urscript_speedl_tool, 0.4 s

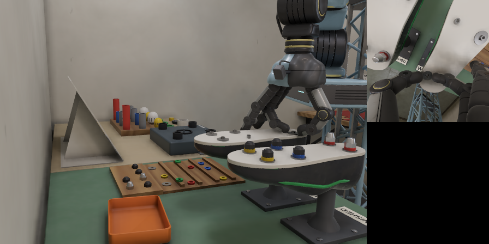R 250 148 694, 0 100 0, -72 0 70, 19, tips 0 -23 158, 30 106 171, 0 19 159, -30 110 169. Camera 316, 0 18 98, 100 -1 0

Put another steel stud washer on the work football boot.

speedl(in_tool([0.001, 0.006, -0.028, 0.00, 0.00, 0.05]), a=5)
rq_move(210)
set_thumb([0.000, -0.008, 0.000])
set_index([0.000, 0.000, 0.000])
set_middle([0.000, 0.008, 0.001])
set_ring([0.000, 0.004, -0.003])
